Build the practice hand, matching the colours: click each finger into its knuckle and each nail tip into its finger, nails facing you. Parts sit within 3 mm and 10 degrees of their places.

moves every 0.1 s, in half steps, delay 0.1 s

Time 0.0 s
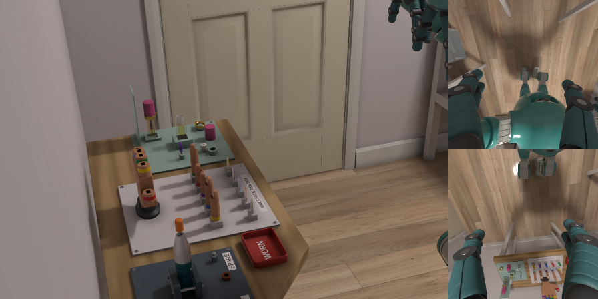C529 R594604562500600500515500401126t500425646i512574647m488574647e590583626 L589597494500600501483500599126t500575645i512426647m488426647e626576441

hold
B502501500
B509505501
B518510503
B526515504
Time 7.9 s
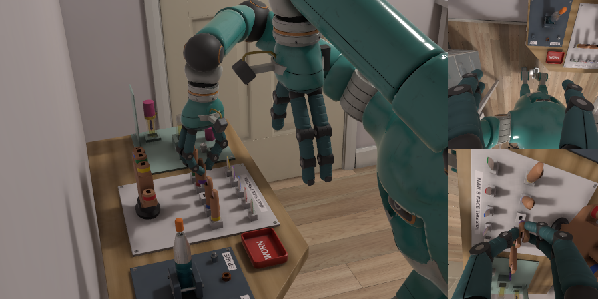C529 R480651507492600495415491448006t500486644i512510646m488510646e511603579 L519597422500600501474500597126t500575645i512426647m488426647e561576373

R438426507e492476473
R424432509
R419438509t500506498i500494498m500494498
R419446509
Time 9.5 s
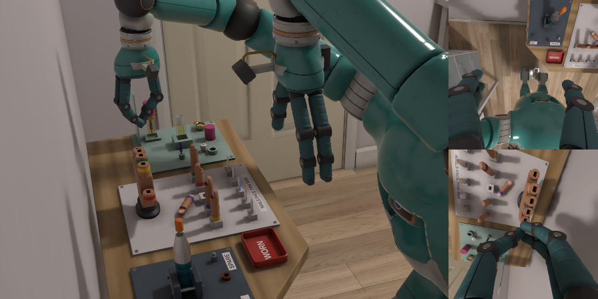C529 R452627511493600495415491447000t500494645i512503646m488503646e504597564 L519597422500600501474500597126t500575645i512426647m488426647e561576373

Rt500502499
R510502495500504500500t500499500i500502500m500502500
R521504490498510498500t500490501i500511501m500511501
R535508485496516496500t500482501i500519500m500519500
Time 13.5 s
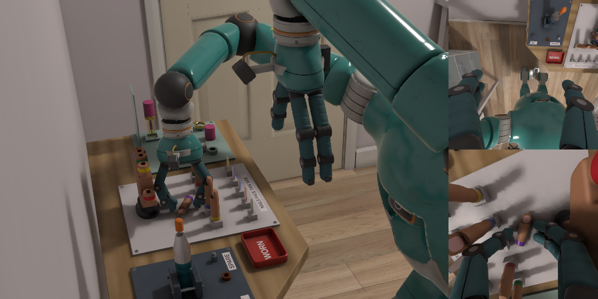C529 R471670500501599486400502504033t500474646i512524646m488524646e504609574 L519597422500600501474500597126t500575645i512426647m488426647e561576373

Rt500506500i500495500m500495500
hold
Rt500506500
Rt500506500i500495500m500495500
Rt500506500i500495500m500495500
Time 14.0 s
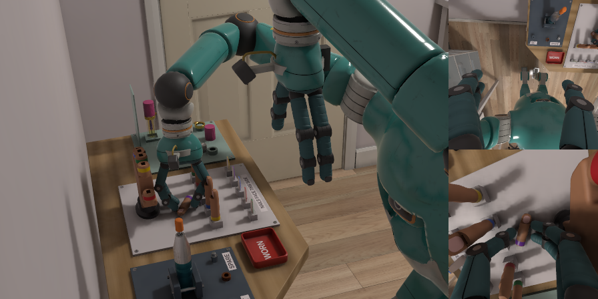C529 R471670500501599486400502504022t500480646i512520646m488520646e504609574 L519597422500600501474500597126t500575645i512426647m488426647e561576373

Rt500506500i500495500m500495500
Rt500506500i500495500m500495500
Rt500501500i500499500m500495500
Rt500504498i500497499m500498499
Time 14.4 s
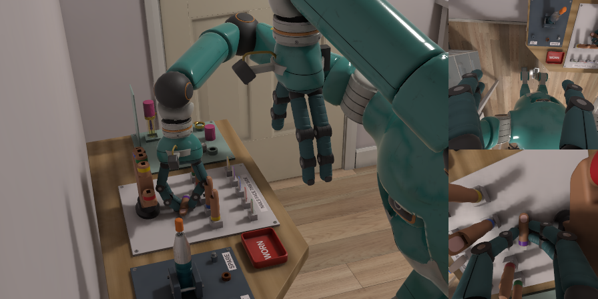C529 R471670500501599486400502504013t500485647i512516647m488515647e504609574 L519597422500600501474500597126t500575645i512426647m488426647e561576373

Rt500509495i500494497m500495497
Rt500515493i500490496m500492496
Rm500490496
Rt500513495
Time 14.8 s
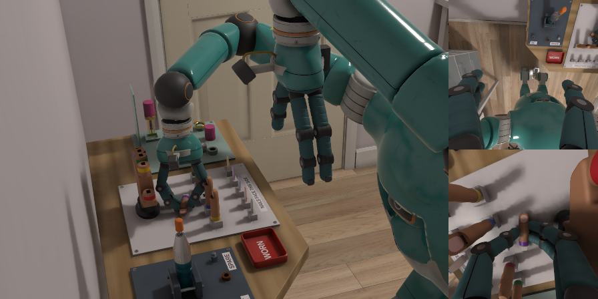C529 R471670500501599486400502504011t500487645i512516646m488515646e504609574 L519597422500600501474500597126t500575645i512426647m488426647e561576373

Rt500512495
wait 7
R500496500
R500492500
R500488500
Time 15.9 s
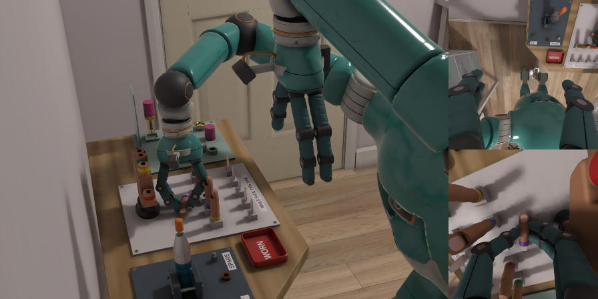C529 R471670500501599486400502504011t500487645i512516646m488515646e504609574 L519597422500600501474500597126t500575645i512426647m488426647e561576373

R502484502
R502476504
R502462504
R502444504
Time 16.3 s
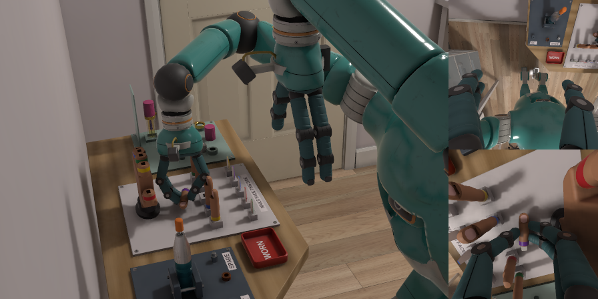C529 R471665501501599486400502504011t500487645i512516646m488515646e505608575 L519597422500600501474500597126t500575645i512426647m488426647e561576373

R502434504
R502432504
R500432502e505474491
R500436502e505472490
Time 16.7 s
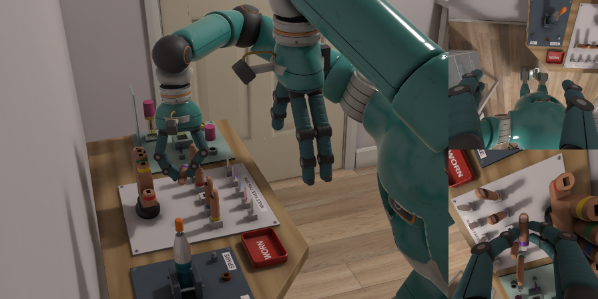C529 R472651502501599486400502503011t500487645i512516646m488515646e506605575 L519597422500600501474500597126t500575645i512426647m488426647e561576373

R502450502
R500466502
R500482500
hold
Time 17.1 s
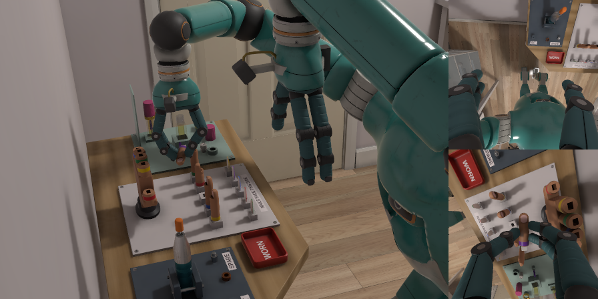C529 R472641502501599486400502504011t500487645i512516646m488515646e507600573 L519597422500600501474500597126t500575645i512426647m488426647e561576373

hold
R500500500
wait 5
R500496500 L502496500
R500484500e490508497 L502484502e506484501
R502466500e486506495 L502470502500500502500e510466503
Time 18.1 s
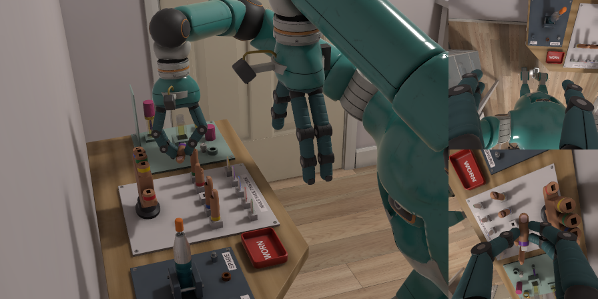C529 R472640502501599486400502503011t500487645i512516646m488515646e507600573 L519597421500600501474500597126t500575645i512426647m488426647e561576373

R502456500e487496493 L502456502e511454507
R500448500e489490491 L502448500e507452511
R500450500e491484491 L500450500e505454510
R500456500e495478492 L498456500e505456508
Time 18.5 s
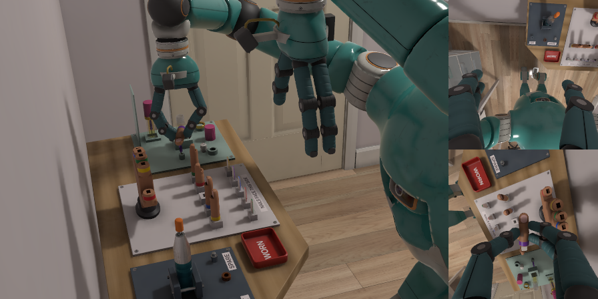C529 R472629502501599486400502503011t500487645i512516646m488515646e505600571 L520586422499600501474499597126t500575645i512426647m488426647e563567374

R498460500e497476492 L500460500e507458505
R500464500e497478494 L500462500e504462504
R500460498e495478492 L500460500e505460506
R500462500e497480492 L500462500e504460504
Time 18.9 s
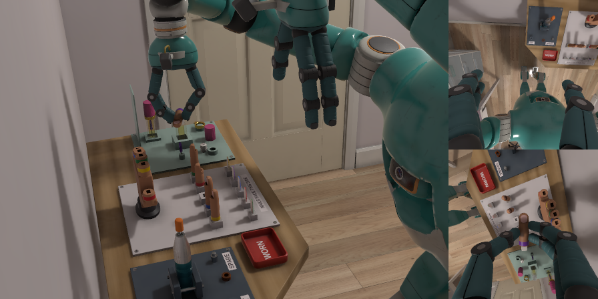C529 R472620502501599486400502503011t500487645i512516646m488515646e504595570 L520577422500600501474499597126t500575645i512426647m488426647e564557376

R500464500e497482492 L498464498e504460504
R498472500e495486492 L496470498e504462502
R498486498e495498492 L496484498500500498500e502474498
Re496510496 L498498500
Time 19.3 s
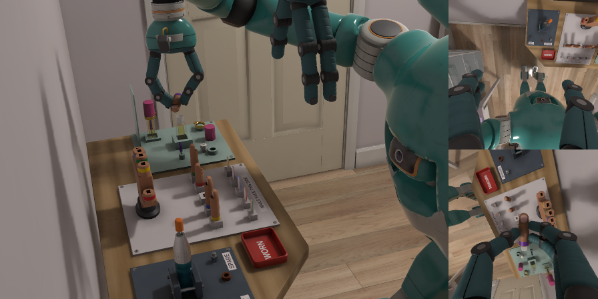C529 R472613502501599486400502503011t500487645i512516646m488515646e503590568 L519570422500600501474499597126t500575645i512426647m488426647e566549376

R500504500
L500500500
hold
R500496500
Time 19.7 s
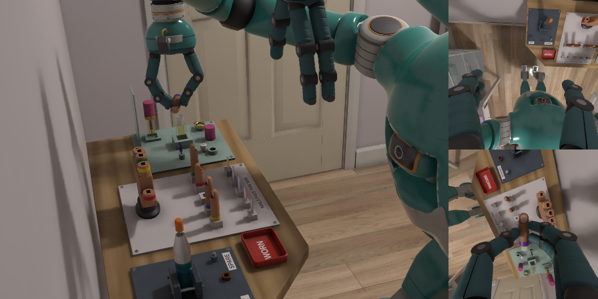C529 R472613502501599486400502503011t500487645i512516646m488515646e502592567 L519570422501600501474500597126t500575645i512426647m488426647e565548376

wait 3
Rt500511495i500489496
hold
hold
R498500502496506500500
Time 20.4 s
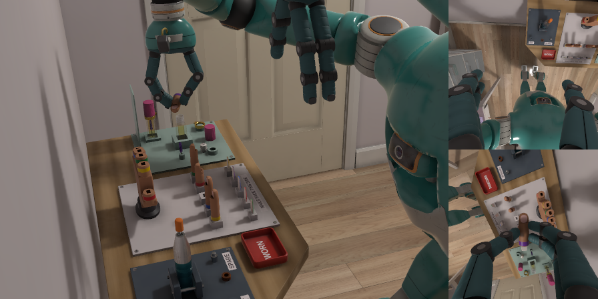C529 R472613502501599486400502503011t500487645i512515646m488515646e502592567 L519570422500600501474500597126t500575645i512426647m488426647e565547376

R498500502492510503500e512492521
R496500504489516507500
R495500507487520507500e524492540
R493504509483524508500
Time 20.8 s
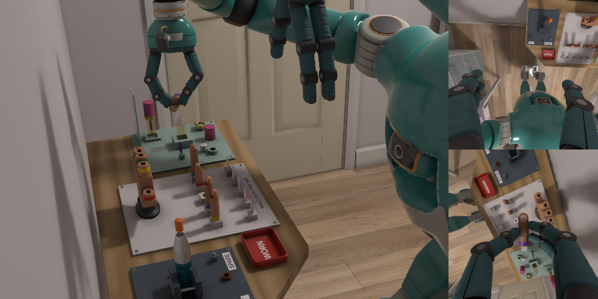C529 R471613502498598481401500511011t500486645i512515646m488515646e504591571 L519570422500600501474500597126t500575645i512426647m488426647e565547376

R491502509481528510500
R491502509479530508500
R491502507479530508500
R491504507481530508500e525514538
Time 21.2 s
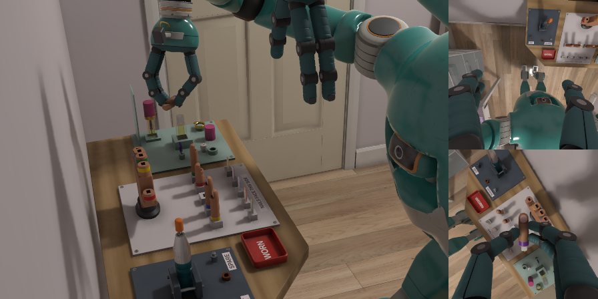C529 R469614504486594469405496531011t500486645i512515646m488515646e510591580 L519570422500600501474499597126t500575645i512426647m488426647e565548376

R493504507481530510500
R493504507481528510500
R493504507479528510500
R491506507481528510500
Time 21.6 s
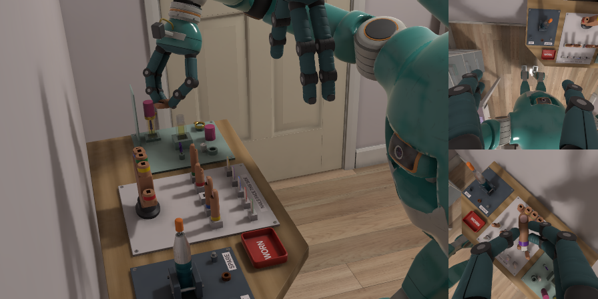C529 R467615505472588461415496552011t500486645i512515646m488515646e516593588 L519570422500600501474499597126t500575645i512426647m488426647e565548376

R491508507481528510500
R492508505481526512500
R492508505481526514500
R492510505483524514500
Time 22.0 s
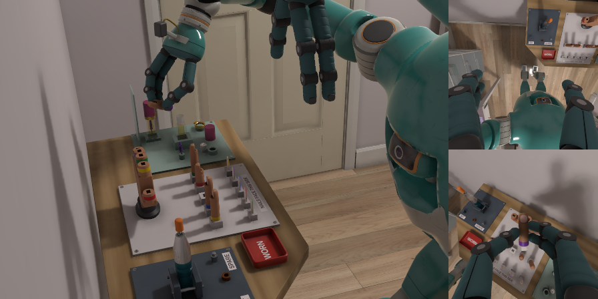C529 R465616506456578456428498569011t500486645i512515646m488515646e524592595 L519570422500600501474499597126t500575645i512426647m488426647e565548376

R492512505483524516500
R490512505483524518500
R490514505486522519500
R490516505488520521500
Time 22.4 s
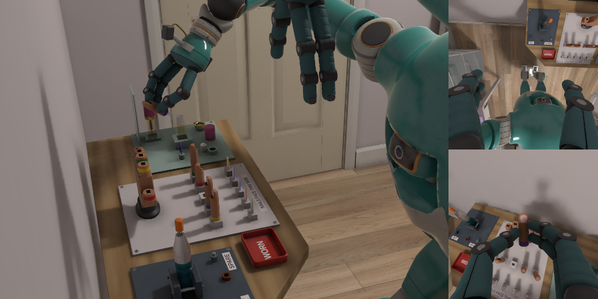C529 R462618507439566457443500582011t500486645i512515646m488515646e530590599 L519570422500600501474499597126t500575645i512426647m488426647e565548376

R490516503488520523500
R490516501488520527500
R490518501490518527500
R490520501491518529500
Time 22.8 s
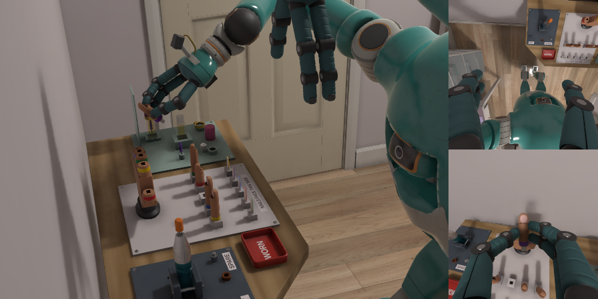C529 R460621508422550462456499590011t500486645i512515646m488515646e531593600 L519570422500600501474500597126t500575645i512426647m488426647e565547376

R488518501491518531500e473564492
R488518501493518531500e473598490
R486520503493518531500e476612482
R486522503493518533500e484614477
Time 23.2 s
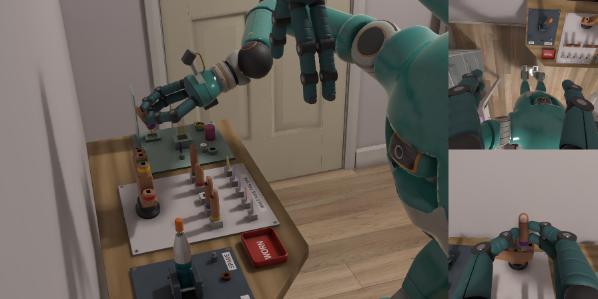C529 R457625509409529471468496595011t500486645i512515646m488515646e526607599 L519570422500600501474500597126t500575645i512426647m488426647e566547376

R486520501493518533500e492614475
R488518501493516531500e501608470
R490518501494516527500e507602469
R490516501496514524500e513590469
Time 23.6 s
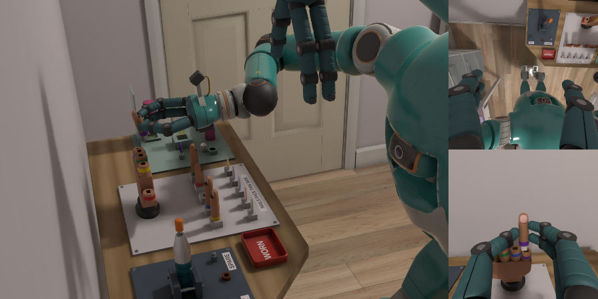C529 R454630510402506482482495598011t500486645i512515646m488515646e524631593 L519570422500600501474500597126t500575645i512426647m488426647e566547376

R492514501496510520500e518576472
R494510501495508514500e516558476
R496506500497506510500e512542481
R498502498
